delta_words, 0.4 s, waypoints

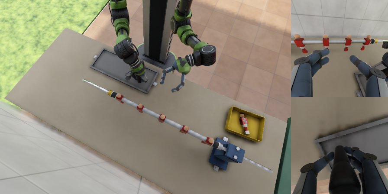R -39 826 422, 4 100 1, -78 3 62, 19, tips 0 -19 144, 12 19 147, -12 17 147. L 110 710 325, -58 34 -74, -79 0 62, 51, tips 0 35 145, 12 -34 147, -12 -34 147. Base. Camera 889, -1 94 35, 100 1 0

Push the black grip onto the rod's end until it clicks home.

R left 121 up 37 away 28 tipaway 5 cw 15 tipright 23 close 15t500528486i500474488m500475489 L left 1 tipaway 0 open 1t500500500i500499500m500500500 B500500500
